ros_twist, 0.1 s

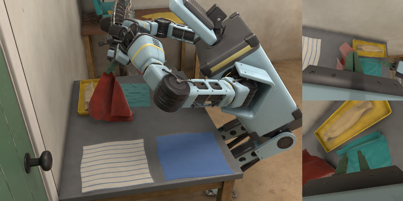R 651 -105 889, 20 22 -95, -9 -97 -24, 28. L 615 144 1026, 64 -9 -76, 6 -99 16, 2. Base. Camera 382 1228 1554, 4 -85 -53, -100 -4 -2

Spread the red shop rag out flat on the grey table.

right_twist: {linear: {x: 0.000, y: 0.000, z: 0.000}, angular: {x: 0.00, y: 0.00, z: 0.00}}
right_gripper: {position: 0.028}
left_twist: {linear: {x: -0.109, y: -0.012, z: 0.140}, angular: {x: -0.09, y: -0.30, z: -0.11}}
left_gripper: {position: 0.003}
cmd_vel: {linear: {x: 0.000, y: 0.000}, angular: {z: 0.00}}
